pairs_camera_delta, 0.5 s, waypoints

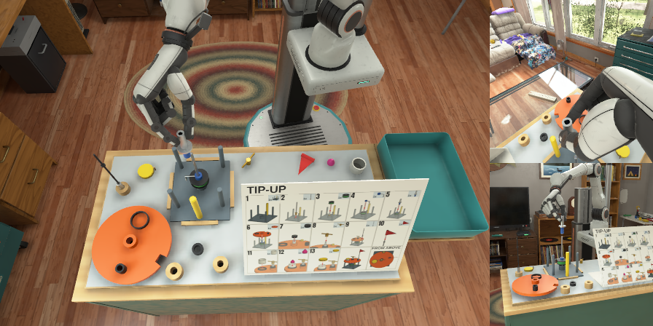R -147 -62 693, 32 85 43, -86 45 -25, 2, tips 21 50 175, 23 82 177, 9 63 90, -15 60 80, -31 59 72. Camera 892, -1 -49 -87

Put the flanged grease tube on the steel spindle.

position x=+4 y=-10 z=+19 rotation rx=+0.3 ry=-0.1 rz=-1.3 grip=-2 thumb thumb_x=+2 thumb_y=+13 thumb_z=-4 index index_x=+2 index_y=-12 index_z=-5 middle middle_x=+0 middle_y=+1 middle_z=-1 ring ring_x=+0 ring_y=+1 ring_z=-1 little little_x=+1 little_y=+0 little_z=+0
